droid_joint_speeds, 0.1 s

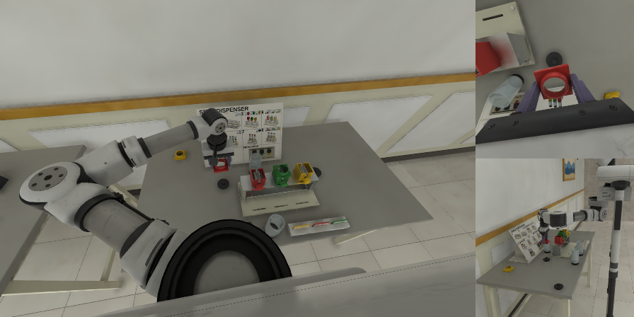R joints -63 93 93 125 90 86 -64, 637 4 170, 0 0 -100, -4 100 0, 59. Torso joints 673. Base. Head -8 52. Camera 244 -11 707, 61 -9 -79, -15 -99 0

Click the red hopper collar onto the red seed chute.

[0.45, 0.03, -0.21, 0.23, -0.11, 0.16, -0.62, 0.54, 0.031, 0.000, 0.000, 0.00, 0.00, 0.00]
